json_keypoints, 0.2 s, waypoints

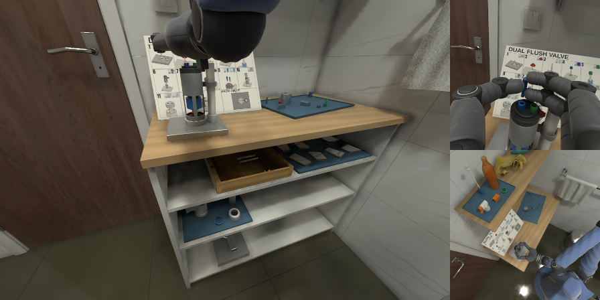R 548 241 224, 78 63 0, 63 -77 6, 1, tips 0 -13 159, 15 11 160, -15 10 160. Base. Head 16 31. Camera 140 22 190, 83 23 -51, 27 -96 0
{"arm": {"points": [454.6, 165.3, 224.5, 541.1, 249.1, 223.3, 554.3, 232.9, 224.7], "thumb": [0.0, -13.1, 158.7], "index": [15.2, 10.8, 160.0], "middle": [-15.2, 10.0, 160.2]}, "base": [0.0, 0.0, 0.000], "head": [0.275, 0.535]}

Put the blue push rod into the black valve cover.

{"arm": {"points": [455.7, 165.3, 223.4, 542.5, 248.7, 222.1, 555.1, 233.2, 223.4], "thumb": [0.0, -10.4, 157.1], "index": [15.2, 8.4, 158.8], "middle": [-15.2, 8.4, 159.2]}, "base": [0.1, -0.1, 0.000]}
